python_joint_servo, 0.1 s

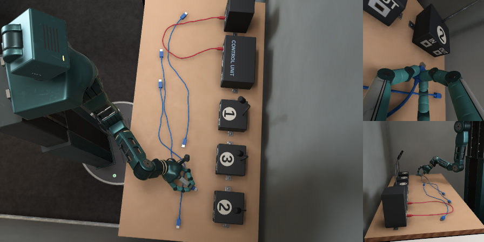R joints 71 -1 108 44 -84 28, 332 -383 70, 52 -69 -50, -54 -72 43, 6, tips 0 -16 151, 1 0 143, -14 8 151. Torso joints 682. Base. Camera 292 -392 1487, 5 20 -98, 96 -27 0
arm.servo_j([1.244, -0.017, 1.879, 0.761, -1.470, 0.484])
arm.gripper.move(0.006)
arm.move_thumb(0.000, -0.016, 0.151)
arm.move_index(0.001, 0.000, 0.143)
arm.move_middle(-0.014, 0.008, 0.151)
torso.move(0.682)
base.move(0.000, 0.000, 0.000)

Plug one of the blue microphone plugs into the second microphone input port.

arm.servo_j([1.312, 0.115, 1.708, 0.833, -1.609, 0.297])
arm.gripper.move(0.000)
arm.move_thumb(-0.001, 0.003, 0.140)
arm.move_index(-0.006, -0.006, 0.138)
arm.move_middle(0.008, -0.010, 0.134)
